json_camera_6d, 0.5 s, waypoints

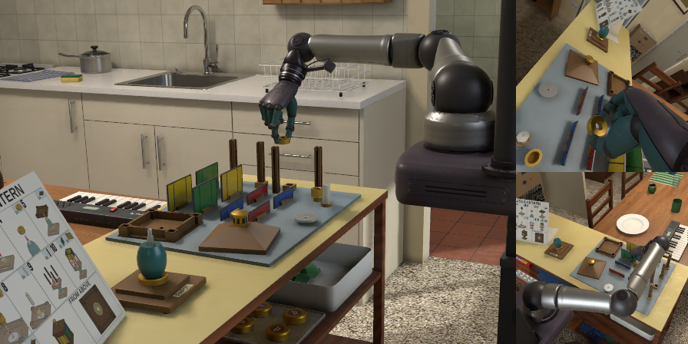R 61 -88 1944, 3 97 26, -63 22 -75, 19, tips 15 23 124, 15 70 125, 7 45 63, -10 43 56, -22 42 51. Base. Camera 1460, -3 -97 -26
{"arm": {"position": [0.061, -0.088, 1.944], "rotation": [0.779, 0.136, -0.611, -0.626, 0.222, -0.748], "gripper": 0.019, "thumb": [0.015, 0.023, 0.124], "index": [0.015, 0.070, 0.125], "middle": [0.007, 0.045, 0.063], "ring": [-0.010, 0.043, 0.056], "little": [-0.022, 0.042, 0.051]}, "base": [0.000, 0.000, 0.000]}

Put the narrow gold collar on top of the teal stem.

{"arm": {"position": [-0.036, -0.062, 1.754], "rotation": [0.945, 0.056, -0.323, -0.327, 0.245, -0.913], "gripper": 0.004, "thumb": [0.016, 0.033, 0.121], "index": [0.017, 0.059, 0.123], "middle": [0.007, 0.045, 0.063], "ring": [-0.011, 0.042, 0.057], "little": [-0.022, 0.042, 0.051]}, "base": [0.000, 0.000, 0.000]}
